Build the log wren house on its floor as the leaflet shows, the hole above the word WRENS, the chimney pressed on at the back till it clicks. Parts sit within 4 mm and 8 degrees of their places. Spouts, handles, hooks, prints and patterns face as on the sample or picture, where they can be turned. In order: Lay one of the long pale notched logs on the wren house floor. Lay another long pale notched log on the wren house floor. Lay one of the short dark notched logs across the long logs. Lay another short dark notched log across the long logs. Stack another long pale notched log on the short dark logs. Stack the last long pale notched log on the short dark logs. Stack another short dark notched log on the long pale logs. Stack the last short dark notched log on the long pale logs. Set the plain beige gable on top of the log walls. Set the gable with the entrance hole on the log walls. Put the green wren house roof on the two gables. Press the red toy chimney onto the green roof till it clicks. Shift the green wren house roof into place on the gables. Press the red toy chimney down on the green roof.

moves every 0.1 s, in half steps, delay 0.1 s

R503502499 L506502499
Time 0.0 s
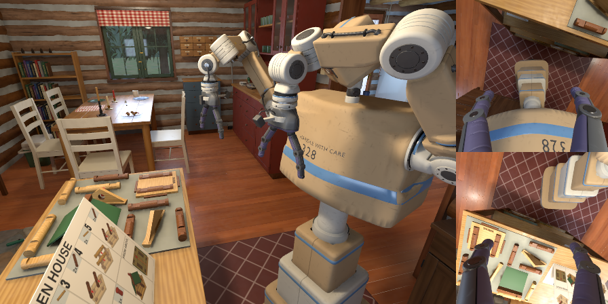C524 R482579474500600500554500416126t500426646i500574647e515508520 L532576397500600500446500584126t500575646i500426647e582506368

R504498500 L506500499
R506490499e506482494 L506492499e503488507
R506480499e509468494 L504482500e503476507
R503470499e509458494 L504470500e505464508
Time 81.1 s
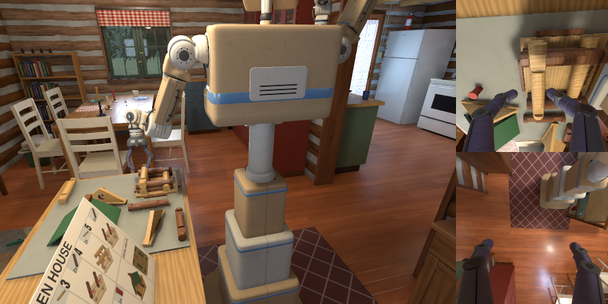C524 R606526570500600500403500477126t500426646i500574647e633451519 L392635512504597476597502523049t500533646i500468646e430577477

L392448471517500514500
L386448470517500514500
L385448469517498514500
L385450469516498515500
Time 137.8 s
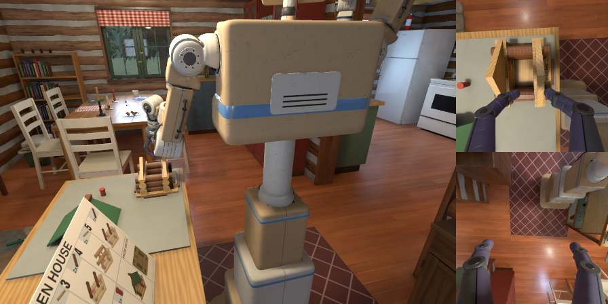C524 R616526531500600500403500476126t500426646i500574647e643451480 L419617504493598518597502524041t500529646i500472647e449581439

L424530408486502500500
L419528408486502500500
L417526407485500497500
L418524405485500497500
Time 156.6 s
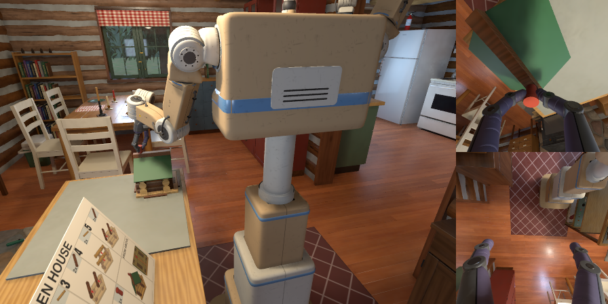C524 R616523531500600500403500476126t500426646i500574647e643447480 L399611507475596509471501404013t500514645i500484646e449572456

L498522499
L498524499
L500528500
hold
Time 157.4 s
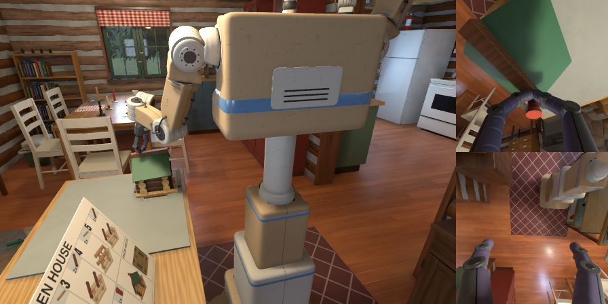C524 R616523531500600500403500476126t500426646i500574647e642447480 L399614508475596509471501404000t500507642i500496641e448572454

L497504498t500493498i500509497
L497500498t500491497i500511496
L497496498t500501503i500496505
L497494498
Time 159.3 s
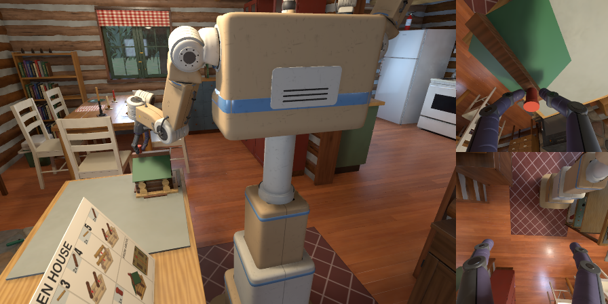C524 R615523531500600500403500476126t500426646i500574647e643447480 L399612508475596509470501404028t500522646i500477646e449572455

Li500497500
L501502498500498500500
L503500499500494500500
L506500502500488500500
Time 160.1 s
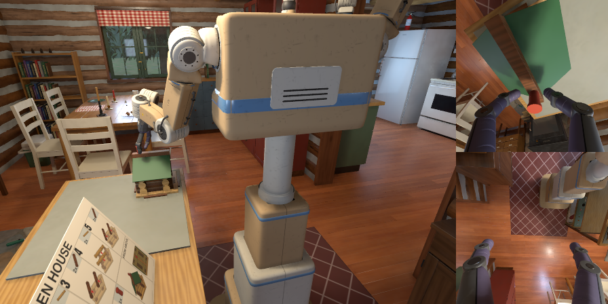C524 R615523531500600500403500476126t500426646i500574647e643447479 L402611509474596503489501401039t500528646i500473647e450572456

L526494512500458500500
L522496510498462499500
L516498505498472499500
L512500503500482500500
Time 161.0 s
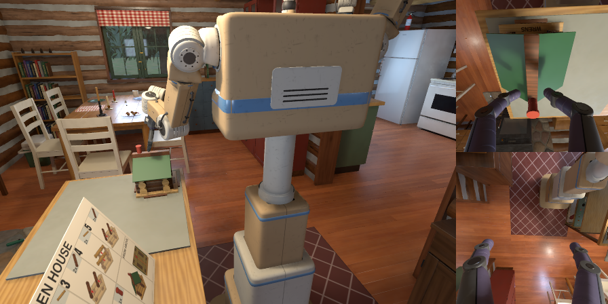C524 R615523531500600500403500476126t500426646i500574647e643447479 L408610511475596493524500403039t500528646i500473647e450571459

L504518498t500490497i500514496
L505526496501502498500t500497499i500504499
L502530497t500490497i500515495
L501528498t500503502i500497502
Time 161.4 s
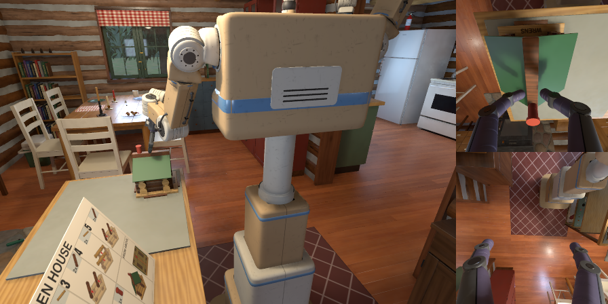C524 R616523531500600500403500476126t500426646i500574647e643447479 L409613511475597494523500403025t500522644i500481645e450572457

L499522497t500497500i500506499
L500516496t500504502i500492503
L499514497
Li500493502
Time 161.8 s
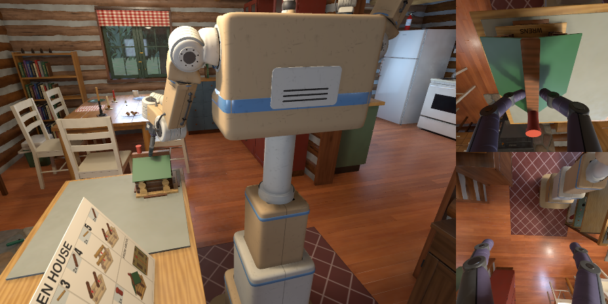C524 R615523531500600500403500476126t500426646i500574647e643447479 L409617511475597494523500403024t500521645i500481646e448572456

Li500498501
L501502498
Li500501500
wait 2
L501500498t500495500i500506500
hold
Lt500495500i500506500
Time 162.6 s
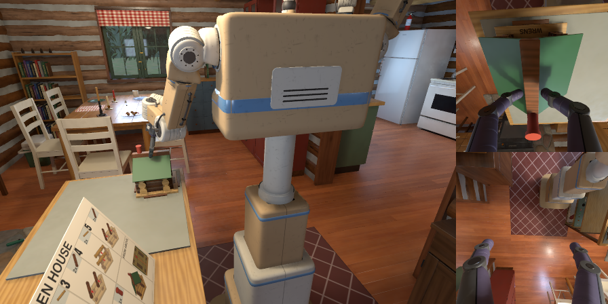C524 R615523531500600500403500476126t500426646i500574647e643447479 L409618511475597495523500403028t500522646i500478647e448572455

Lt500495500i500506500
Lt500499500i500503499
L499500497t500491496i500515494
L499494497t500482492i500527487
L501486498t500477488i500534481
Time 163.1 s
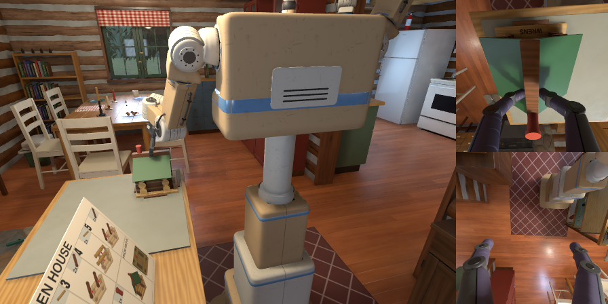C524 R615523531500600500403500476126t500426646i500574647e643447479 L409618511475597495523500403018t500518646i500483647e448572456

L504480498t500478489
L507482497t500477489
L505488496500498500500i500534481
hold
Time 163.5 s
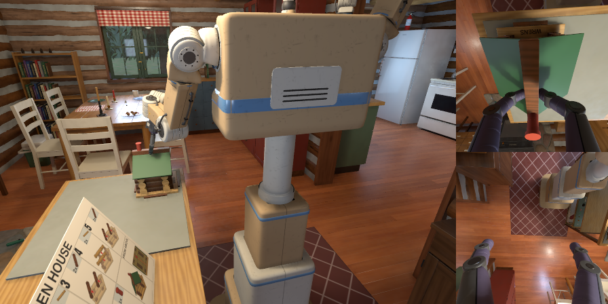C524 R615523531500600500403500476126t500426646i500574647e643447479 L410614511475597495523500403015t500516645i500484646e450572457

L501500498
hold
hold
hold
L499506497502500501500
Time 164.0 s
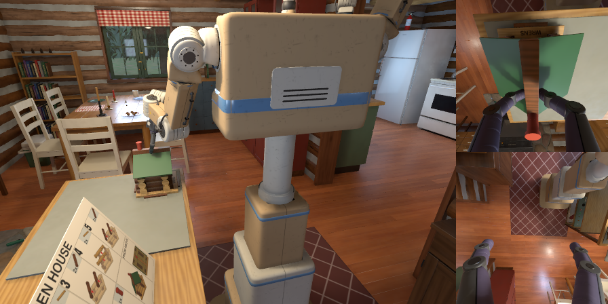C524 R615523531500600500403500476126t500426646i500574647e643447479 L410614511476597494524500403015t500516645i500484646e450572457

L498510496504500500500
L498516496
L499516497
L501518498
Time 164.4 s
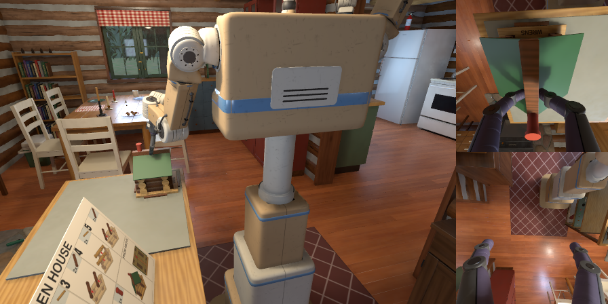C524 R615523531500600500403500476126t500426646i500574647e643447479 L410616511475597496524502403015t500516645i500484646e450573455

L500514500
L501512498
hold
hold
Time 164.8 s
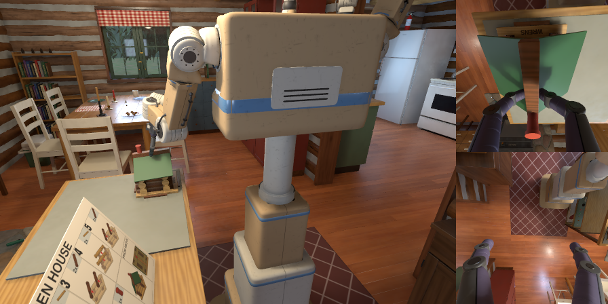C524 R616523531500600500403500476126t500426646i500574647e643447480 L410617511475597496524502403015t500516645i500484646e449573455

hold
hold
L503506499501500503500
L503500499498500506500
L500496500499500509500
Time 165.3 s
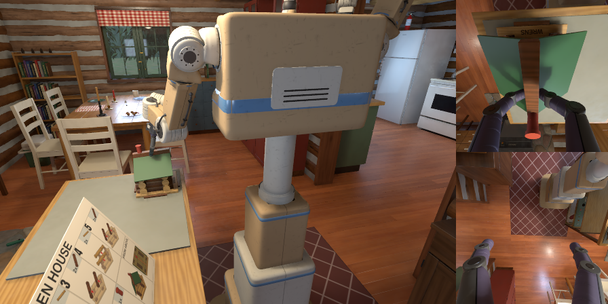C524 R616523531500600500403500476126t500426646i500574647e642447480 L410617511474596496524503403015t500516645i500484646e449573454

L500492500499500509500
L499498497
L498508496
L498516496
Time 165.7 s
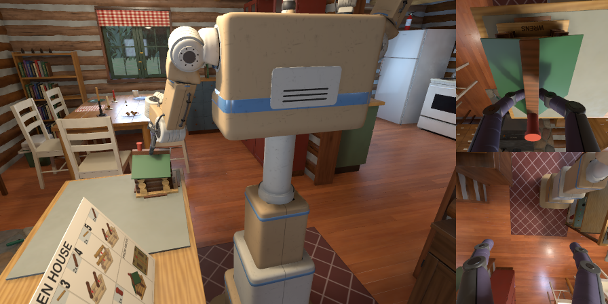C524 R615523531500600500403500476126t500426646i500574647e643447479 L410616511469595495524503403015t500516645i500484646e448573454

L499516497
hold
L496514495
hold
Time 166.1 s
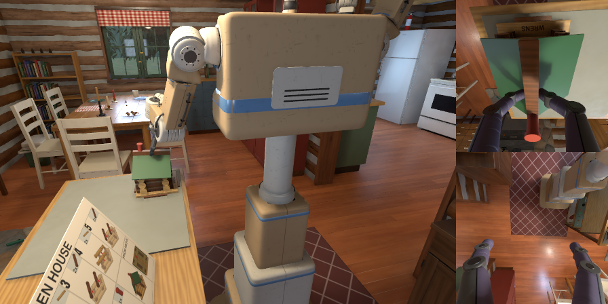C524 R616523531500600500403500476126t500426646i500574647e643447480 L410617512469595496524503403015t500516645i500484646e447572453

hold
L498510496
L498506496
L499504497
L499502497
L502500497
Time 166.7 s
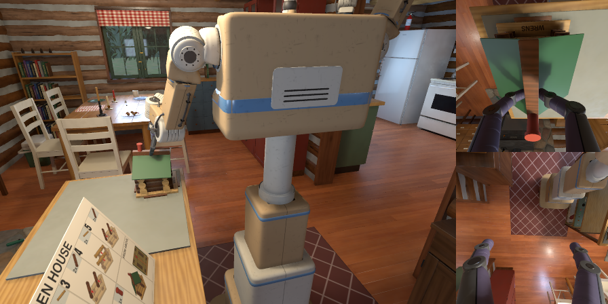C524 R616523531500600500403500476126t500426646i500574647e642447480 L410617512469595495524503403015t500516645i500484646e447572454

hold
L502500497
hold
hold
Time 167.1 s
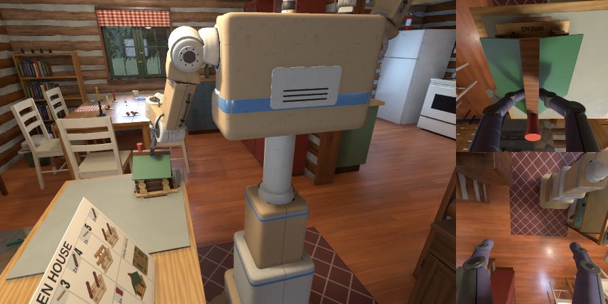C524 R615523531500600500403500476126t500426646i500574647e643447479 L410617511469595495524503403015t500516645i500484646e448573454

hold
L503502499
L504502498
L504504498
L502506497
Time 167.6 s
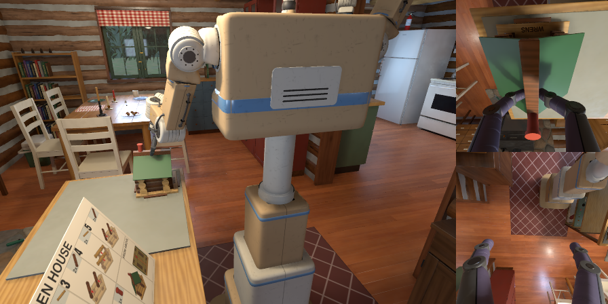C524 R615523531500600500403500476126t500426646i500574647e643447479 L411617511469595495524503403015t500516645i500484646e448573453

L499508497
hold
L498506499
L499506497
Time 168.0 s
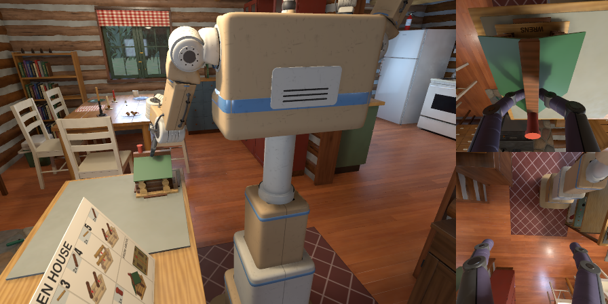C524 R615523531500600500403500476126t500426646i500574647e643447479 L411618511469595495524503403015t500516645i500484646e448573453

hold
hold
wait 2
L504504498
hold
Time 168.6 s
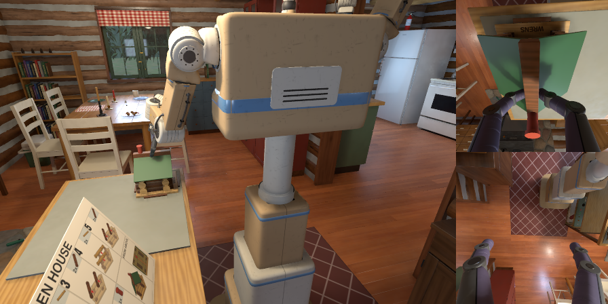C524 R615523531500600500403500476126t500426646i500574647e643447479 L410618511470595495524503403015t500516645i500484646e448573453

L505504496
hold
L505506496
L504506498
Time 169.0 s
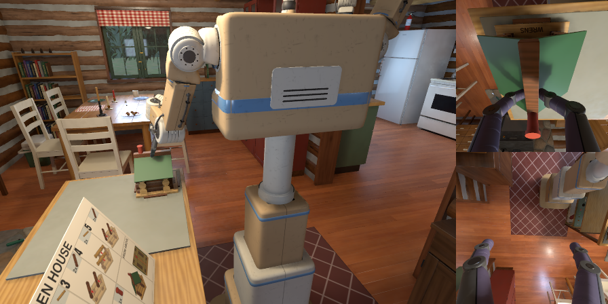C524 R615523531500600500403500476126t500426646i500574647e643447479 L411618511469595495524503403015t500516645i500484646e448573453

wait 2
L501502498
hold
L499500497
L498498499
L498500499
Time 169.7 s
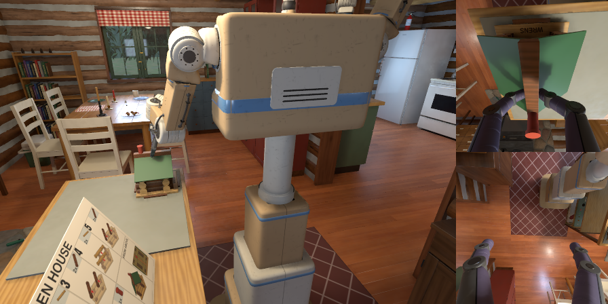C524 R615523531500600500403500476126t500426646i500574647e643447479 L411618511470595495524503403015t500516645i500484646e448573453

L498502499
L498504496
hold
L499502497
hold
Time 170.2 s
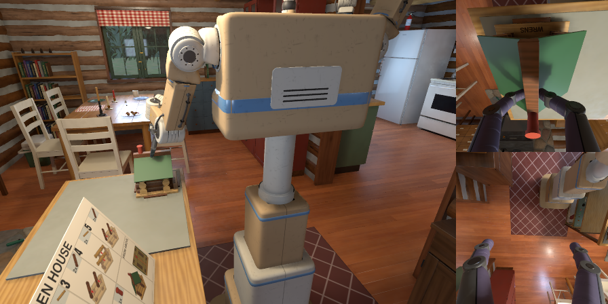C524 R616523531500600500403500476126t500426646i500574647e643447479 L411618511470595495524503403016t500517645i500484647e448573453

hold
Lt500489496i500518493
Lt500499500i500501500
L501500498t500502500i500498500
Lt500504500i500497500
Lt500509500i500491499
Lt500510500i500490499
L499494497t500506501i500493500
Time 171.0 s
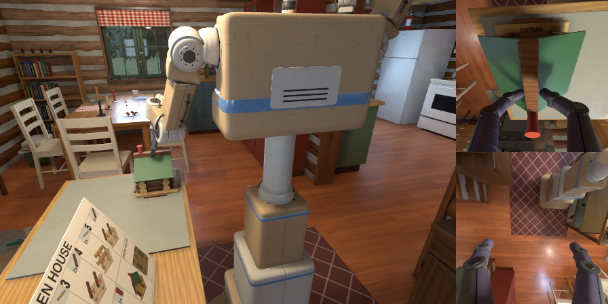C524 R615523531500600500403500476126t500426646i500574647e643447479 L411618511470595495524503403033t500525646i500476646e448573453

L497486498t500502500i500498500
L491480496499500497500
L481482493499500494500e505490525
L474484493499500494500
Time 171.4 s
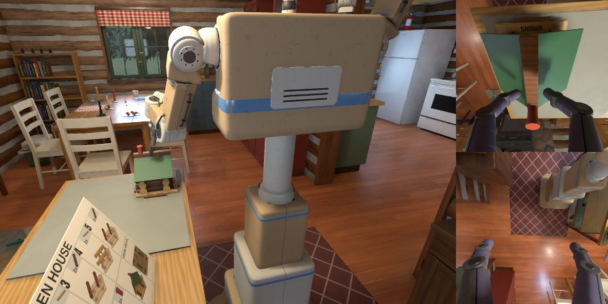C524 R616523531500600500403500476126t500426646i500574647e643447479 L409615511471595495524502403037t500527646i500473646e449573454

L472488492499500494500
L469490489499500494500
L470490491
L474492493
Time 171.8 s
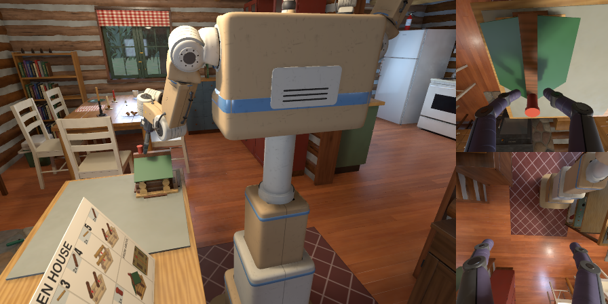C524 R615523531500600500403500476126t500426646i500574647e643447479 L404612509475597495524501403037t500527646i500473646e448571457

L480496494
L484498495
L487498494
hold
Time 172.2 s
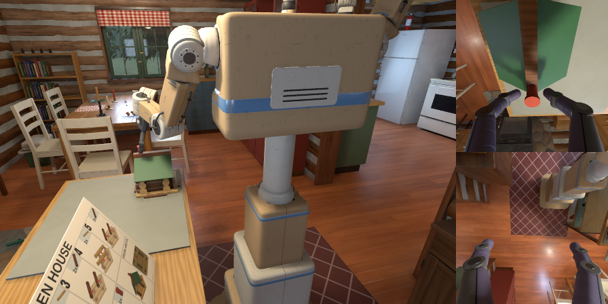C524 R615523531500600500403500476126t500426646i500574647e643447479 L400611508475597494524501403037t500527646i500473646e445570458

hold
hold
L498502496t500496500i500505500
L495502497
Lt500496500
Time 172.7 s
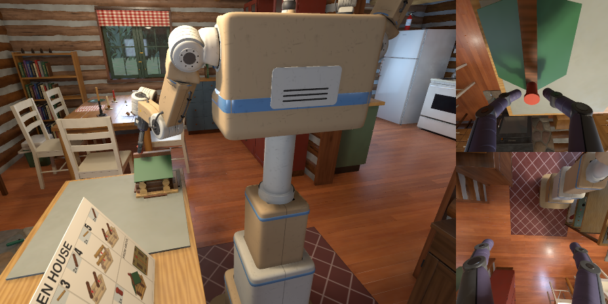C524 R615523531500600500403500476126t500426646i500574647e643447479 L399610508475597494524501403033t500525646i500475646e445570458

Lt500496500i500505500
Lt500496500i500505500
Lt500496500
Lt500496500i500505500
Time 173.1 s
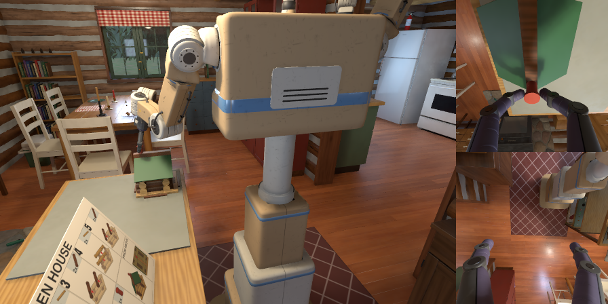C524 R615523531500600500403500476126t500426646i500574647e643447479 L398611508475597494524501403023t500520646i500481646e444569458

Lt500496500i500505500
Lt500496500
Lt500499500i500501499
L499500497t500496498i500507497
L499498497t500492497i500513495
L499496497t500490496i500516494
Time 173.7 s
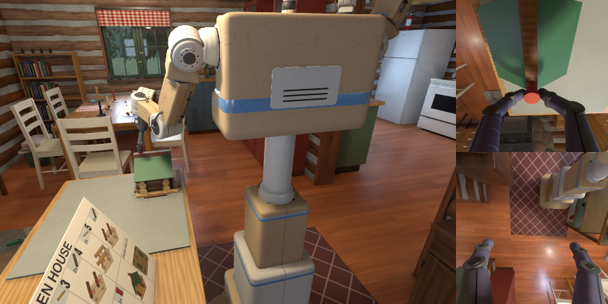C524 R615523531500600500403500476126t500426646i500574647e643447479 L398610508475597494524501403017t500517646i500484646e444569458

L501496498
Lt500490496i500515494
hold
hold
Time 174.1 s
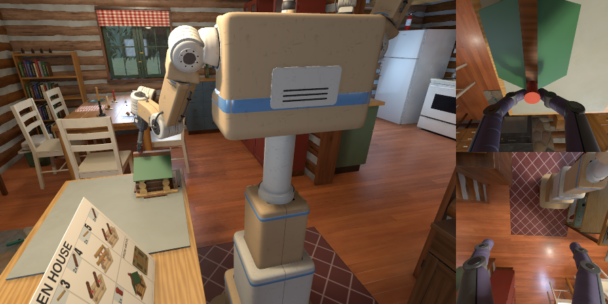C524 R615523531500600500403500476126t500426646i500574647e643447479 L398610508475597494524501403014t500516645i500485646e445569458

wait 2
L499502497
L499504497
L499506497
hold
L501504498
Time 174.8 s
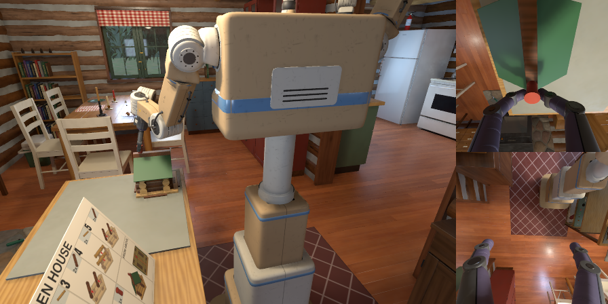C524 R615523531500600500403500476126t500426646i500574647e643447479 L398610508475597494524501403014t500516645i500485646e444569458

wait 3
Lt500495498i500508497
L501500498t500499500i500501500
Lt500502500i500498500
Lt500504500i500496500
Lt500511500i500489500
L501498498t500522500i500476500
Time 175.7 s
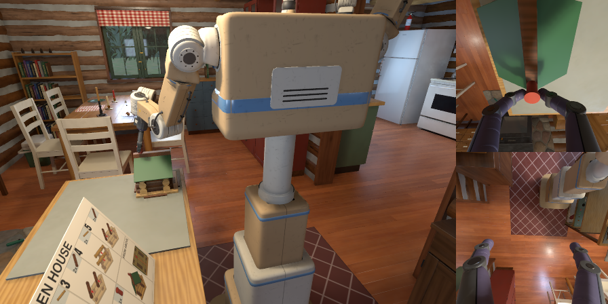C524 R615523531500600500403500476126t500426646i500574647e643447479 L398610508475597494524501403019t500518646i500483646e444569458

L501488498t500522500i500476500
L499478497t500515500i500483500
L497468501
L491462506500502500500
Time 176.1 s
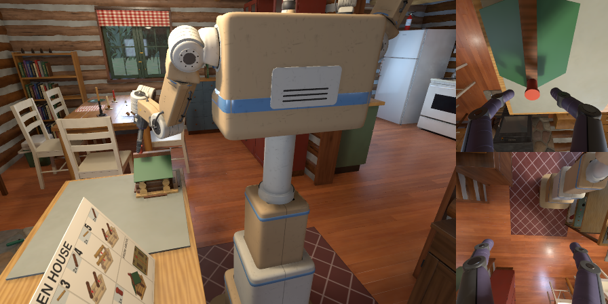C524 R615523531500600500403500476126t500426646i500574647e643447479 L398608508475597495524501403065t500541646i500460647e445569459

L477464525502504501500
L461472546503504499500
L448468569503500492500
L445460586501498484500
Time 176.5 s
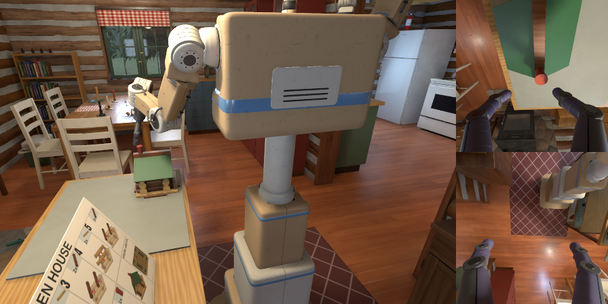C524 R616523531500600500403500476126t500426646i500574647e643447479 L392600515475597496521501402069t500543646i500457647e437560467

L452460583502498482500
L458466568504498486500
L475480543505498492500
L484492521
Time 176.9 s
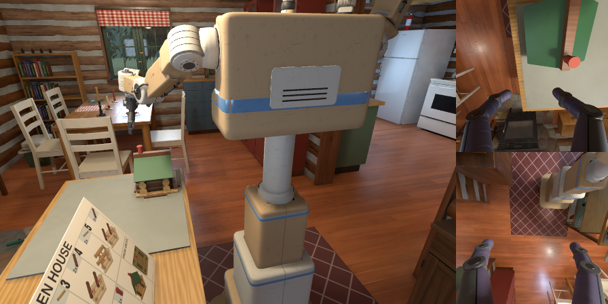C524 R615523531500600500403500476126t500426646i500574647e643447479 L384593530486599496523499403069t500543646i500457647e427540476

L495498508501500498500
hold
L501500498
hold
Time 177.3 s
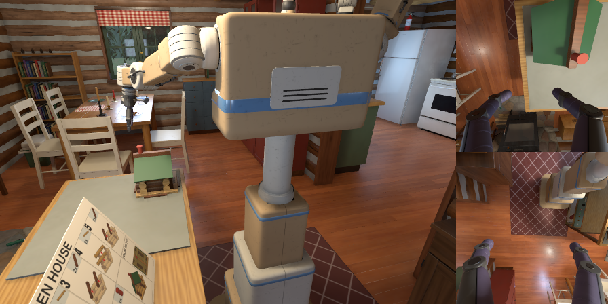C524 R615523531500600500403500476126t500426646i500574647e643447479 L382592533488599496524499403069t500543646i500457647e425531479

hold
hold
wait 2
L503500495
L504500493
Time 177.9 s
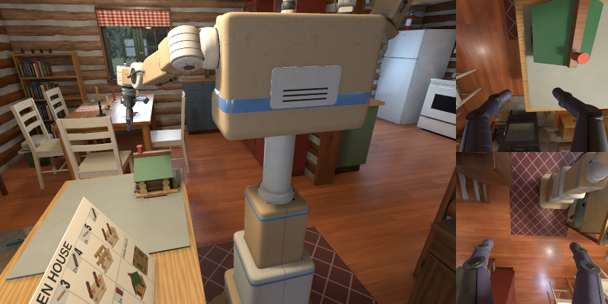C524 R615523531500600500403500476126t500426646i500574647e643447479 L381592533488599496524500403069t500543646i500457647e425531479

hold
hold
hold
hold
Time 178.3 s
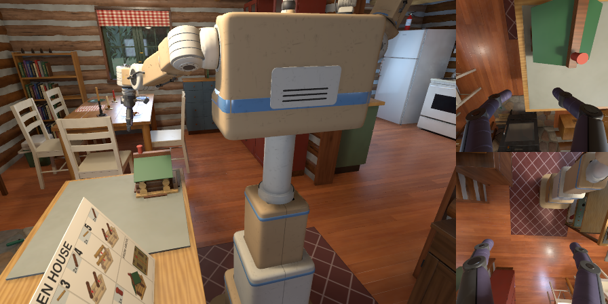C524 R615523531500600500403500476126t500426646i500574647e643447479 L382592533488599496524499403069t500543646i500457647e425532479

hold
hold
hold
hold
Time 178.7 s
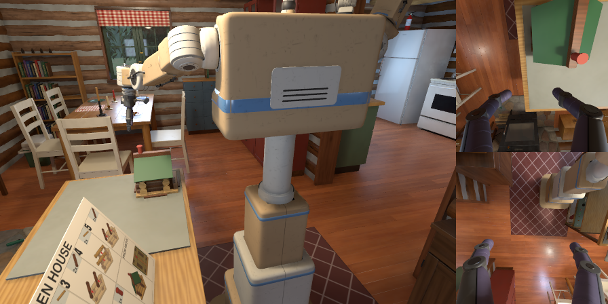C524 R615523531500600500403500476126t500426646i500574647e643447479 L382592533488599496524499403069t500543646i500457647e425532479

hold
hold
hold
hold
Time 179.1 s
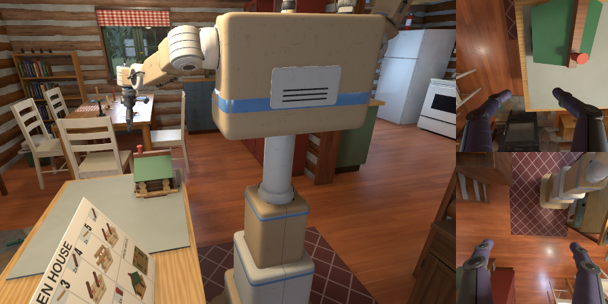C524 R615523531500600500403500476126t500426646i500574647e643447479 L382592533488599496524499403069t500543646i500457647e425532479

done
